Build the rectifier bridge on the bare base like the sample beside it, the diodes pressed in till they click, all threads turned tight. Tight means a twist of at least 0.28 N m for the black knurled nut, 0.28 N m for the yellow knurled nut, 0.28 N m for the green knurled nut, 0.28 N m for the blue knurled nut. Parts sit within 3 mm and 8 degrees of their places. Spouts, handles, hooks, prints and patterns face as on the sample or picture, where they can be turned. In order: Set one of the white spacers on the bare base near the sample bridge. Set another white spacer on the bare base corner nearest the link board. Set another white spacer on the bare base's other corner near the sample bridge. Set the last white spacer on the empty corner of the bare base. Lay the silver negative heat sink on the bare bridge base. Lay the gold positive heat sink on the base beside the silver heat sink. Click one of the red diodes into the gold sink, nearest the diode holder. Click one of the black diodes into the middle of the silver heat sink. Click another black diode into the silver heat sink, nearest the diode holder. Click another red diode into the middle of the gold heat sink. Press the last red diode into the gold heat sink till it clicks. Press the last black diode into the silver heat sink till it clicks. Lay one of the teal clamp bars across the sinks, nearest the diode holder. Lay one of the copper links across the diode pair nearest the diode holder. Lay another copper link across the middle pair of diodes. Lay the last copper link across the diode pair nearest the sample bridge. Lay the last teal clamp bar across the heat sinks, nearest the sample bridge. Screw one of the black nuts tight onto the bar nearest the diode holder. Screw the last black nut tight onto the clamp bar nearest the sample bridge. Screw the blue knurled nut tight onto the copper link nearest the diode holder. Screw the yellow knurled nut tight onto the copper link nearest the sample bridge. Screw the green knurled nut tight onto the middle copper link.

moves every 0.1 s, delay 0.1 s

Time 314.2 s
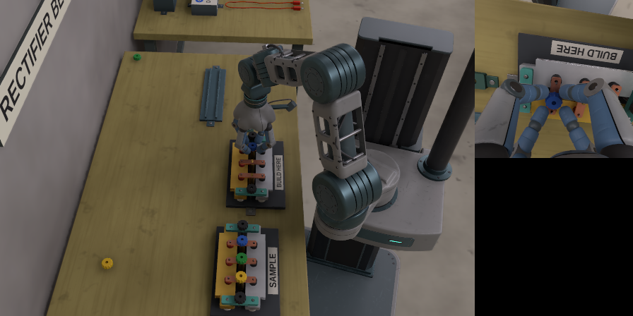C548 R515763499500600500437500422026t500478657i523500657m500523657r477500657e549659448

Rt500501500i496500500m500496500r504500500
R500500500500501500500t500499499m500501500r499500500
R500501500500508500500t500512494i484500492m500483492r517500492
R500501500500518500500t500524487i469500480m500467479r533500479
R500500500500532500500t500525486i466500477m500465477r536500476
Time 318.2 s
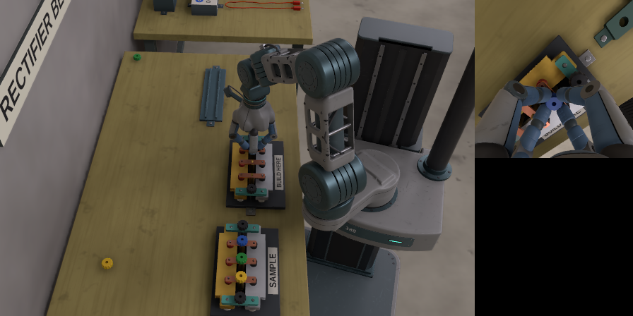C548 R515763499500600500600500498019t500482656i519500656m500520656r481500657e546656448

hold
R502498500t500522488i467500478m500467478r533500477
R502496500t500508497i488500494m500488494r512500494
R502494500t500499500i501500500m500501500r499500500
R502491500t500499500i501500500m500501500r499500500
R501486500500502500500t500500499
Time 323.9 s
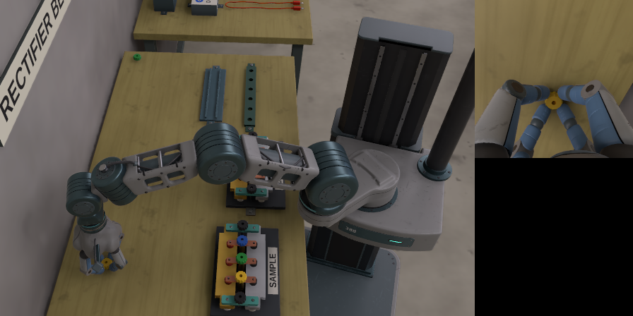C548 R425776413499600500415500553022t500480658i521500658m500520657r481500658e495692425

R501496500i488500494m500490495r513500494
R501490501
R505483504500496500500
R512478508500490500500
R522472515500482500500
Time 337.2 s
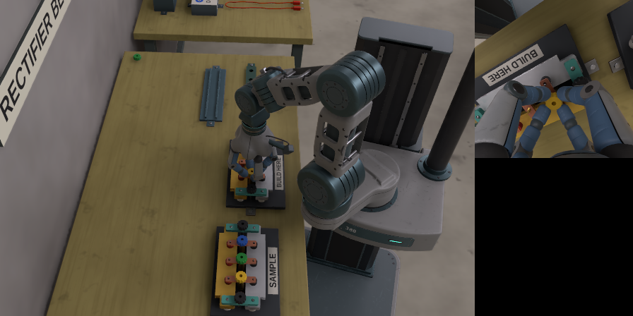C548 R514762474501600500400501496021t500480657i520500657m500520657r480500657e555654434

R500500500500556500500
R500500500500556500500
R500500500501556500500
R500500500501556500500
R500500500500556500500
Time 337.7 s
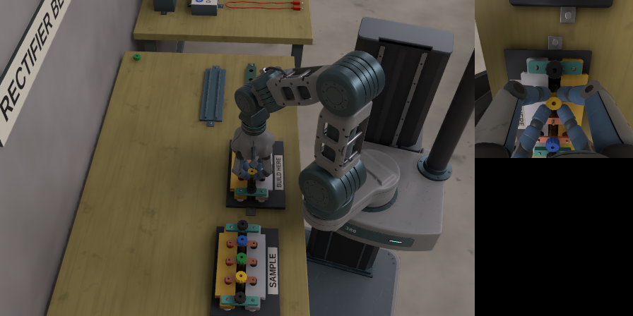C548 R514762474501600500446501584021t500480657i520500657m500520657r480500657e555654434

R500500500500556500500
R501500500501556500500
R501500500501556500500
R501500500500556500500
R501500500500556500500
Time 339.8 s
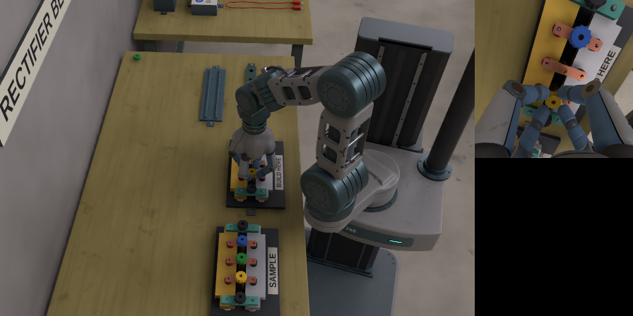C548 R514761474501600500593499464026t500478657i522500658m500522657r477500657e556654433

R500498500499447500500t500497500i504500500r498500500
R500499500499444500500r499500500
R500500500500442500500
R500500500500442500500
R500500500499442500500
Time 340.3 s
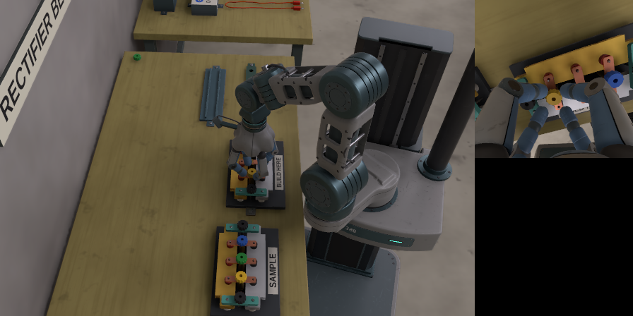C548 R514760474501600500580499561033t500474657i526500658m500526657r474500657e556654433

R500500500499442500500
R500500500500442500500
R500500500500442500500
R500500500499442500500
R500500500499442500500
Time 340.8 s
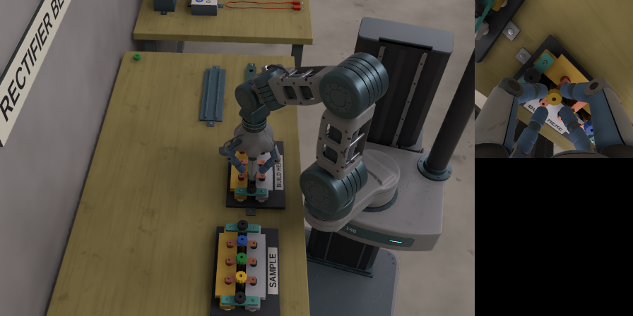C548 R514760474501600500484500599033t500474657i526500658m500526657r474500657e556654433

R500500500500442500500
R500500500500442500500
R500500500500442500500
R500500500499442500500
R500500500499442500500
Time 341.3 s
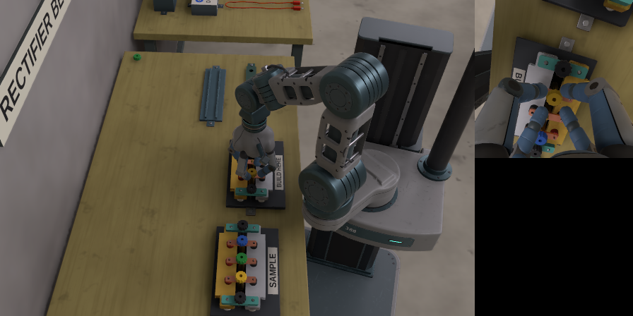C548 R514760474501600500405501531033t500474657i526500658m500526657r474500657e556654433

R500500500500442500500
R500500500500442500500
R500500500500442500500
R500500500500442500500
R500500500500442500500
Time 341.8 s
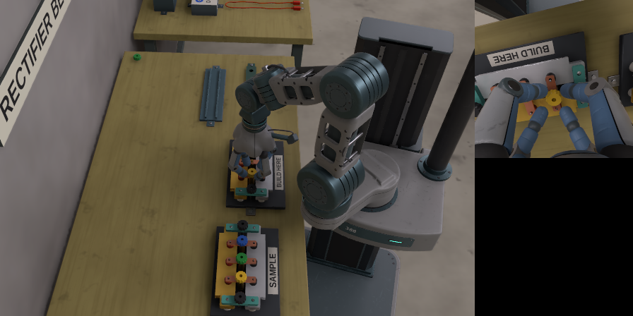C548 R514760475501600500428500431033t500474657i526500658m500526657r474500657e556654433

R500500499500442500500
R500500500500443500500
R500501500500445500500
R500503500499450500500e500502502
R500505500500462500500
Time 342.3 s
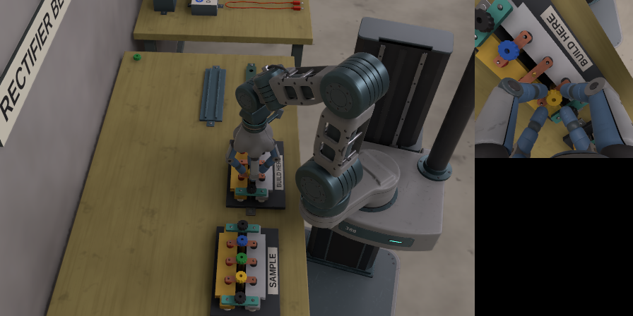C548 R514760474500600500525500403033t500474657i526500658m500526657r474500657e556654433

R500505500500475500500
R500503500500488500500
hold
R500500500500500500500
hold
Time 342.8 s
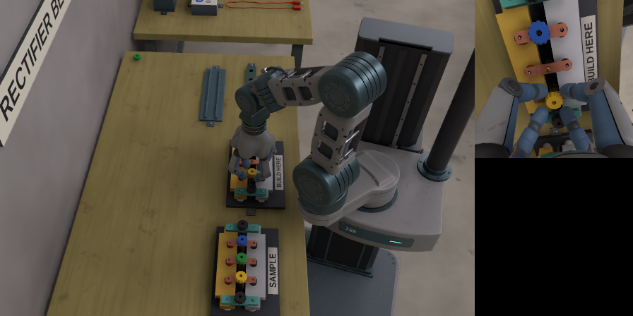C548 R514762474501600500554499416033t500474657i526500658m500526657r474500657e556654434

Rt500505500i495500500m500495500r504500500
R501500500
R501501500t500505500i495500500m500495500r504500500
Rt500501500i495500500m500495500r504500500
Ri495500500m500495500r504500500
Rt500503499i497500499m500497499r502500499
R500501500500502500500t500507497i492500495m500492495r507500496
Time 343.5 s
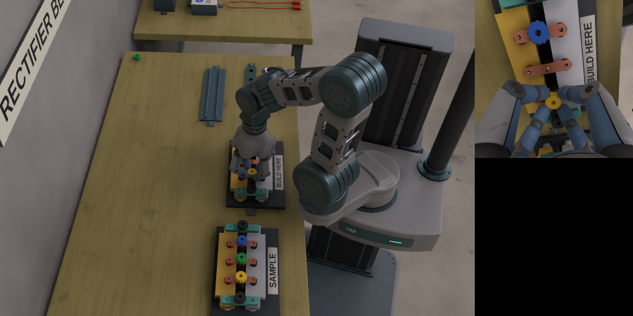C548 R514762474501600500554499416023t500478658i521500658m500520658r478500658e556654434

R500501500500511500500t500511495i486500492m500487492r513500493
R500500500500523500500t500511495i485500492m500485492r514500493
R500500500500538500500
R500500500500549500500
R500500500501554499500
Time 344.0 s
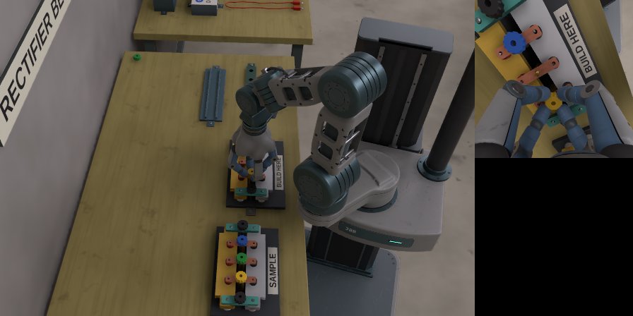C548 R514763474500600500504500400021t500480657i520500657m500520657r479500657e556654434

R500500500501556499500
R501500500500556500500
R501500500500556500500
R501500500500556500500
R501500500501556500500
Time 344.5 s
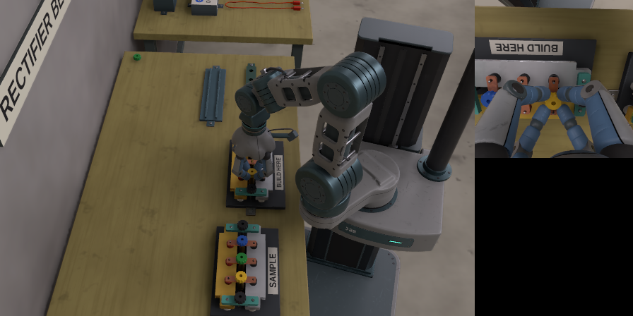C548 R514763474501600500416501447021t500480657i520500657m500520657r479500657e555654434

R501500500501556500500
R501500500500556500500
R501500500500556500500
R501500500500556500500
R501500500500556500500
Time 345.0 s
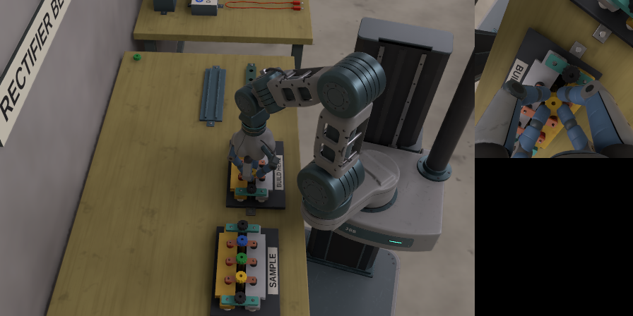C548 R514763474501600500411501546021t500480657i520500657m500520657r479500657e555654434

R501500500500556500500
R501500500500556500500
R501500500500556500500
R501500500500556500500
R501500500500556500500
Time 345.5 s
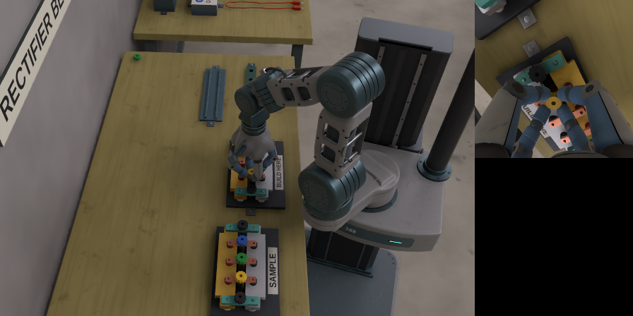C548 R514763474501600500496500600021t500480657i520500657m500520657r479500656e555654434

R501500500500556500500
R501500500501556500500
R501500499501556499500
R501500499500556500500
R501500499500556500500
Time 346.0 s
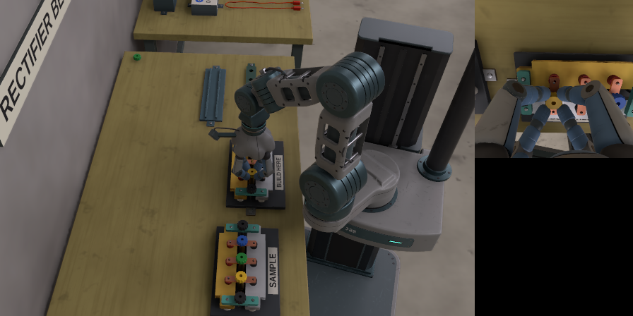C548 R514763475501600500584499554021t500480657i520500657m500520657r479500656e555654434

R501500499500556500500
R501500499501556500500
R501500499501554500500
R501500499500543500500
R501500500500531500500
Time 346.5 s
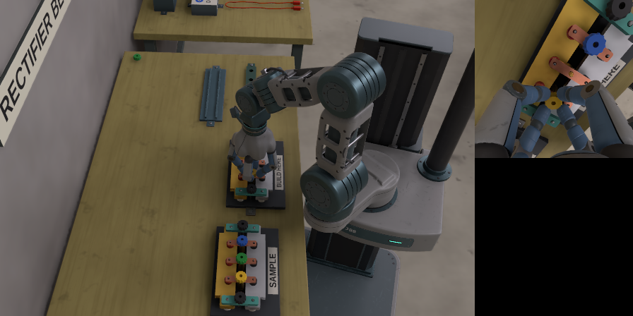C548 R514763474500600500592500461021t500480657i520500657m500520657r480500656e555654434

R501500500500517499500
hold
hold
R501499500t500507497i490500495m500489495r510500495
R500498500500498500500t500502499i496500499m500496499r504500499
R500495500500492500500t500499500i501500500m500501500r499500500
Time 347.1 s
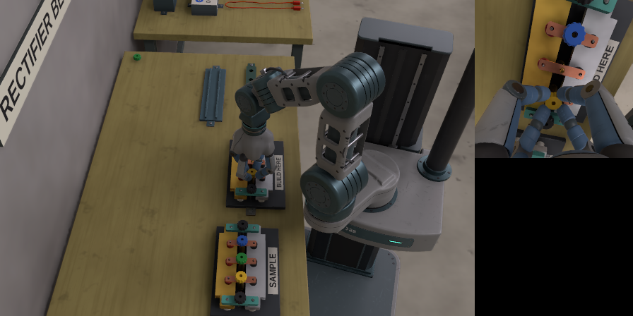C548 R514763474501600500585499448022t500479657i520500657m500520657r479500657e555654434

R500493500500483500500t500497500i503500500m500503500r497500500
R500493500499469500500t500497499i504500499m500504499r496500499
R500495500499456500500t500497500m500504500r497500500
R500498500500449500500i503500500m500503500
R500500500500445500500t500498501r499500501
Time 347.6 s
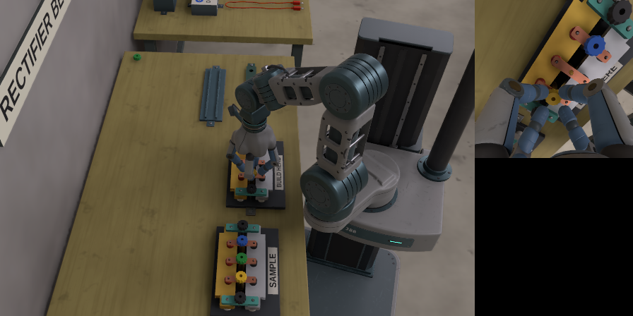C548 R514760474501600500600499499030t500475657i524500657m500524657r475500657e556654432

R500500500499444500500i502500501m500502501r499500501
R500500500499444500500t500499500m500501500
R500500500499443500500r499500500
R500500500499443500500
R500500500499444500500
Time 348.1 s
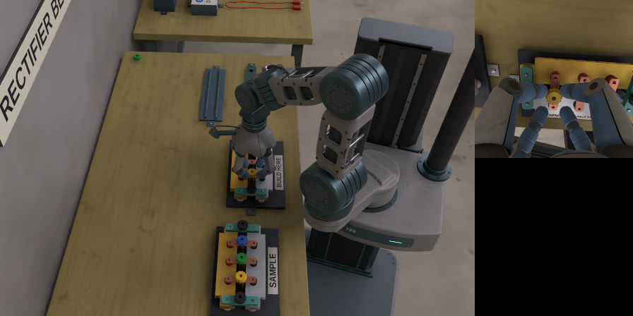C548 R514760474501600500551500586033t500474657i526500658m500526657r474500657e556654433

R500500500500444500500
R500500500500444500500
R500500500499444500500
R500500500499443500500
R500500500499443500500
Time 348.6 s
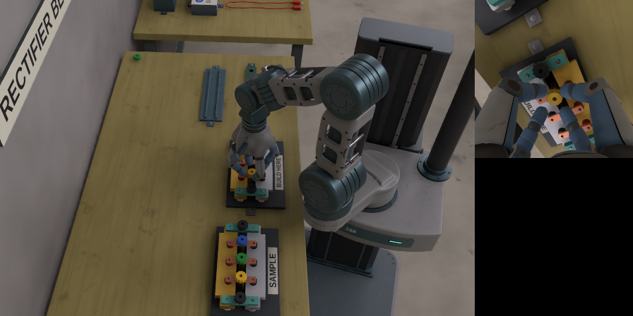C548 R514760474501600500450501587033t500474657i526500658m500526657r474500657e556654433

R500500500500444500500
R500500500500444500500
R500500500499444500500
R500500500499444500500
R500500500500444500500
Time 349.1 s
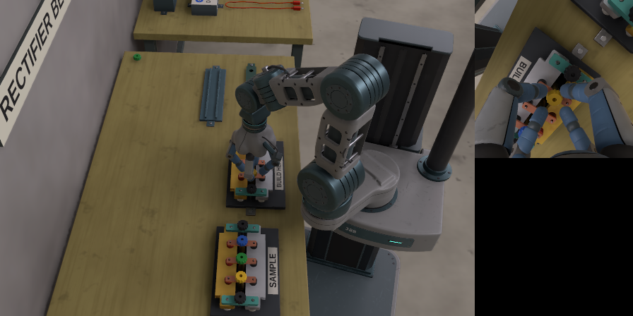C548 R514760474501600500400501500033t500474657i526500658m500526657r474500657e556654433

R500500500500444500500
R500501500500446500500
R500503500500451500500
R500505500500463500500
R500505500500476500500
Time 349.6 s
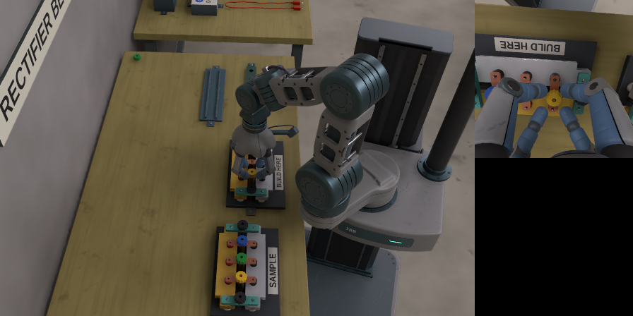C548 R514761474501600500444500417033t500474657i526500658m500526657r474500657e556654433

R500504500500488500500
hold
hold
hold
Rt500505500i495500500m500496500r505500500
R500501500
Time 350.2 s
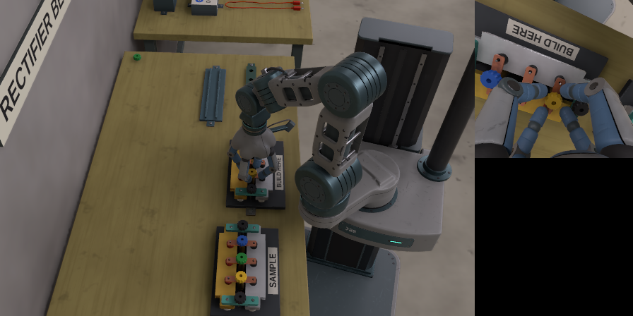C548 R514762474501600500457500410032t500475657i525500658m500525657r474500657e556654434

Rt500505500i494500500m500496500
Rt500505500i494500500m500496500r505500500
Rt500505500i494500500m500496500r501500500
R500500500500502500500t500502499i496500498m500497499r503500499
R500500499500512500500t500505497i491500495m500492496r509500496
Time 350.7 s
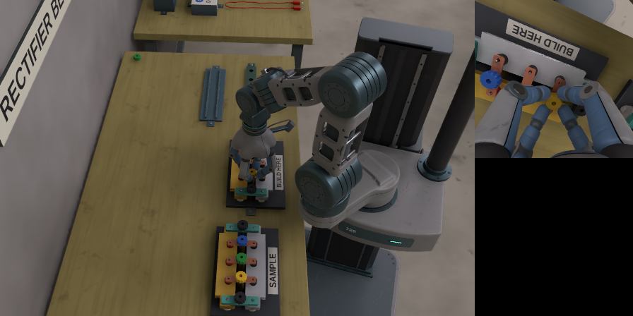C548 R514762475501600500456500410023t500480658i520500659m500522658r478500658e555654434

R499500499500524500500t500509495i486500492m500486493r515500493
R500500500500539500500t500510495i485500492m500486493r516500492
R500500500500552500500t500509495
R500500500500558500500
R500499500500559500500r514500493
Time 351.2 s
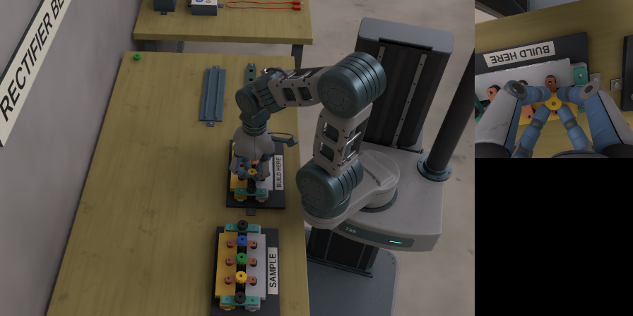C548 R514763474501600500406501466021t500481657i519500657m500520657r479500657e555654434

R500499500501559500500
R500500500501559500500
R500499501500559500500
R500499501500559500500
R500500500500559500500
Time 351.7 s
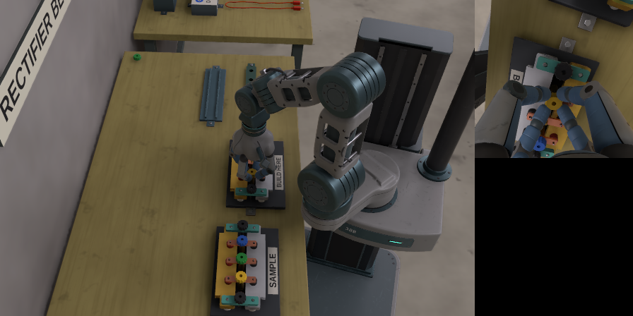C548 R514763474501600500427501568021t500480657i519500657m500520657r479500657e555654434

R501500500500559500500
R501499500500559500500
R501499500500559500500
R501500500501559500500
R501500500501559499500
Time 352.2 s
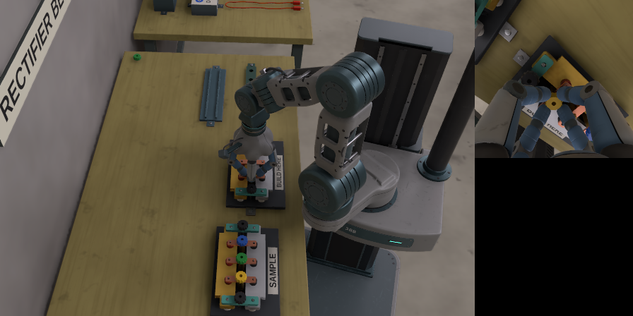C548 R514763474501600500528500596021t500481657i519500657m500520657r480500657e555654434

R501499500500559500500
R501499500500559500500
R501500500500559500500
R501500499500559500500
R501499499501559500500
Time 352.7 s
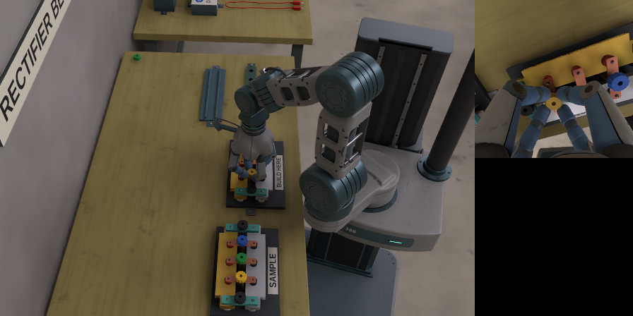C548 R514763475501600499598499519021t500481657i519500657m500520657r480500657e555654434

R501500499501557500500
R501500499500546500500
R501499499500532500500
R501499499500517500500
R501500499500506500500
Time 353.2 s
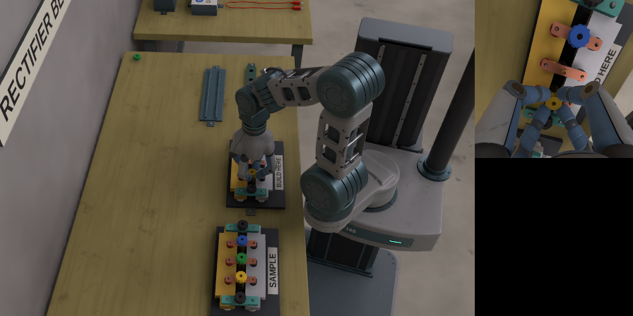C548 R514763475500600500586500448021t500480657i519500657m500520657r480500657e555654434

hold
hold
R500499499t500506498i489500495m500490496r511500495
R500498499500498499500t500502499i496500498m500497498r504500498
R501495499500491500500t500499500i501500500m500501500r499500500
R501492499500482500500t500497500i503500500m500503500r497500500
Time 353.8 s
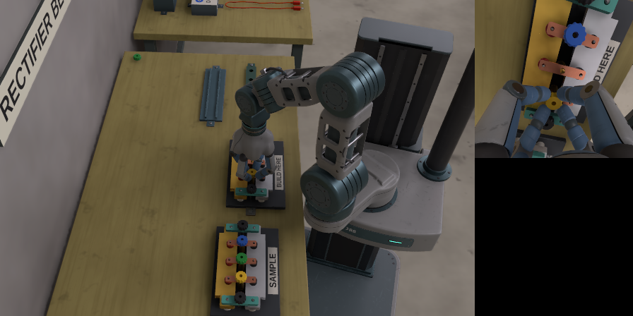C548 R514763475501600500586499449023t500479657i520500658m500521657r479500657e555654433

R501491500499468500500t500496500i503500500m500504500r496500500
R500495500499455500500m500503500
R499499501500447500500i504500500m500502500
R499500500500443500500t500499500m500502500r498500500
R500500500499441500500t500499500
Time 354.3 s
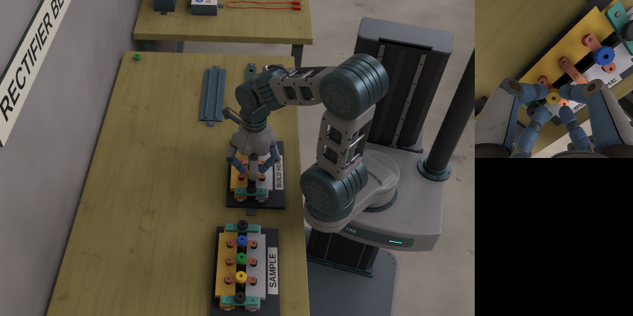C548 R514760474501600500598499522031t500475657i525500658m500525657r475500657e556654432

R500500500499441500500t500499500
R500500500499442500500
R500500500500442500500
R500500500500441500500
R500500500499441500500
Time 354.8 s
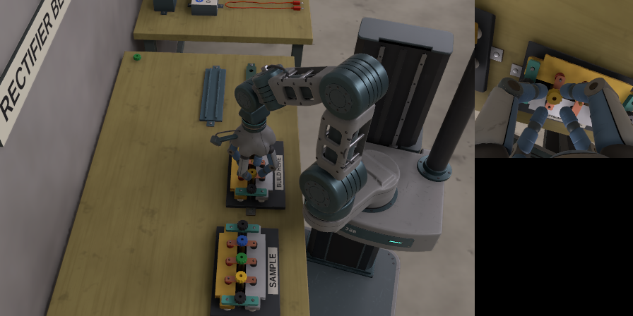C548 R514760474501600500525500597033t500474657i526500658m500526657r474500657e556654432

R500500500499442500500
R500500500499442500500
R500501500500445500500
R500503500500450500500
R500505500500462500500
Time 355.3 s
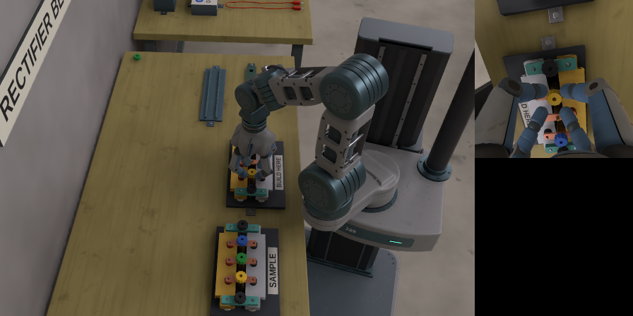C548 R514760474501600500428501569033t500474657i526500658m500526657r474500657e556654433

R500506500500475500500
R500504500500487500500
hold
hold
R500501500t500504500i495500500m500496500r505500500
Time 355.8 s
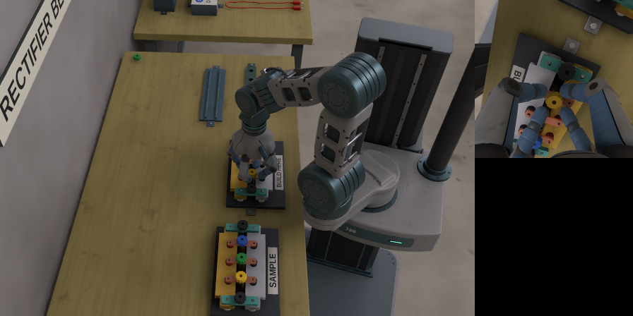C548 R514762474501600500409501542033t500474657i526500658m500526657r474500657e555654434

R500502500
Rt500504500i495500500
Rt500504500i494500500m500496500r505500500
Rt500504500i499500499m500496500r505500500
R500500500500502500500t500501500i498500499m500501500r501500500
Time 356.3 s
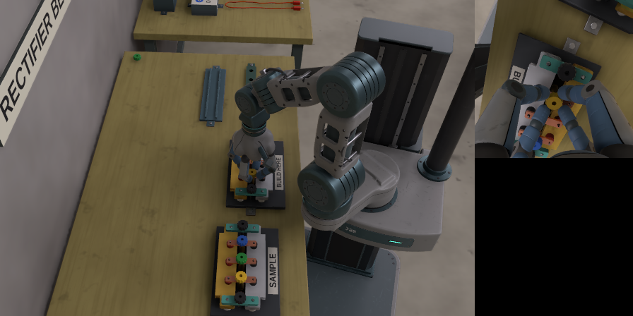C548 R514763474501600500410501543024t500479657i521500658m500522657r479500658e555654434

R500500500500508500500t500511495i481500490m500483492r517500491
R500500500500517500500t500520488i467500480m500470481r530500480
R500500500500532500500t500521487i466500478m500468479r533500478
R500500500500546500500t500521487i465500476m500467478r533500477
R500499500500554500500t500523485i461500472m500464474r537500473
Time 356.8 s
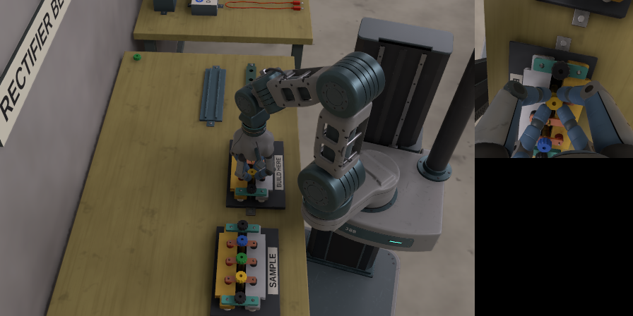C548 R514763474501600500431501572019t500481656i519500657m500520656r481500657e555654434

R500499500501557500500t500526483i458500468m500461470r540500469
R500500500501555500500t500527482i457500466m500459468r542500467
R501500500500551500500
R501499500500539500500t500525484i459500469m500462471r539500470
R501499500500526500500t500520489i465500477m500468479r533500478
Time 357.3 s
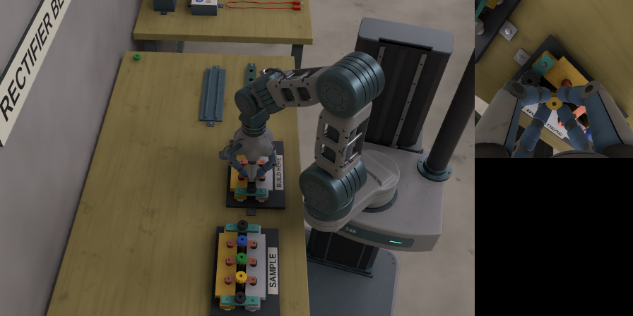C548 R514763474501600500521500598019t500482656i519500657m500520656r481500657e555654434

R501500500500513500500t500523486i462500473m500464475r536500474
Rt500526483i458500468m500461470r540500469
Rt500527482i457500466m500459468r542500467
hold
R501499500500502500500
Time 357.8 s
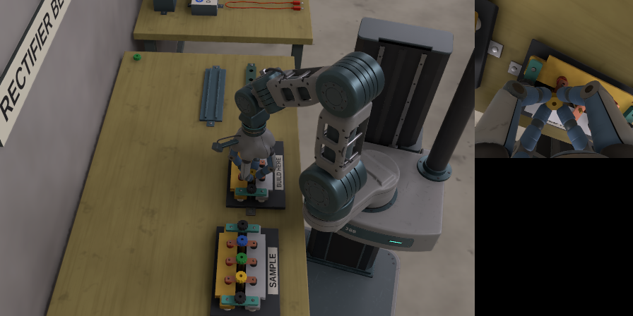C548 R514763474501600500536500593019t500482656i519500657m500520656r481500657e555654434

R501499500500506500500
R501500500500512500500
R501500500500522500500
R501499500500528499500
R501499500500525499500
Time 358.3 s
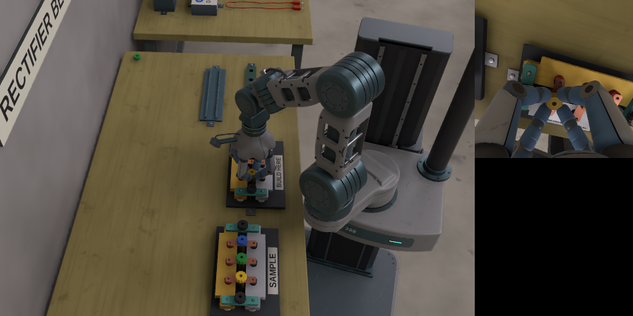C548 R514763474501600500560499580019t500482656i519500657m500520656r481500657e555654434

R501500500500518500500
R501500500500510500500
hold
hold
R501499500500506500500
